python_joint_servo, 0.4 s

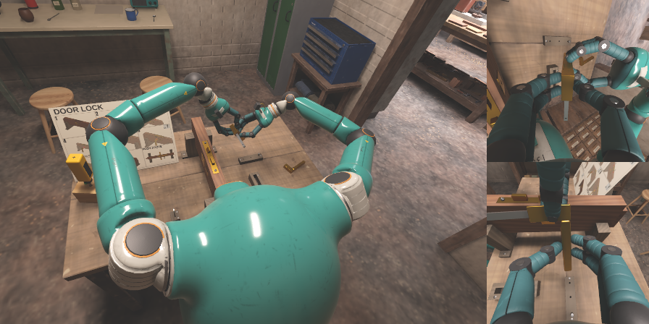R joints 58 68 -44 95 125 -61 26, 489 -152 215, 7 81 -58, 100 -3 8, 11, tips 0 -17 145, 12 12 147, -12 12 146. L joints 97 33 -68 79 -67 66 -27, 472 -112 257, -10 -58 -81, 3 -81 58, 12, tips 0 14 145, 12 -15 146, -12 -15 146. Torso joints 483. Base. Camera -170 162 856, 58 -31 -75, -35 -93 11
right.servo_j([1.007, 1.179, -0.760, 1.665, 2.176, -1.062, 0.447])
right.gripper.move(0.011)
right.move_thumb(0.000, -0.017, 0.145)
right.move_index(0.012, 0.012, 0.147)
right.move_middle(-0.012, 0.012, 0.146)
left.servo_j([1.687, 0.584, -1.194, 1.387, -1.165, 1.144, -0.479])
left.gripper.move(0.012)
left.move_thumb(0.000, 0.014, 0.145)
left.move_index(0.012, -0.015, 0.146)
left.move_middle(-0.012, -0.015, 0.146)
torso.move(0.483)
base.move(0.000, 0.000, 0.000)

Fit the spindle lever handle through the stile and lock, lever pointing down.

right.gripper.move(0.037)
right.move_thumb(0.000, -0.030, 0.145)
right.move_index(0.012, 0.028, 0.147)
right.move_middle(-0.012, 0.028, 0.146)
left.servo_j([1.687, 0.585, -1.193, 1.387, -1.165, 1.143, -0.479])
left.gripper.move(0.000)
left.move_thumb(0.000, -0.008, 0.134)
left.move_index(0.012, 0.004, 0.138)
left.move_middle(-0.012, 0.004, 0.138)
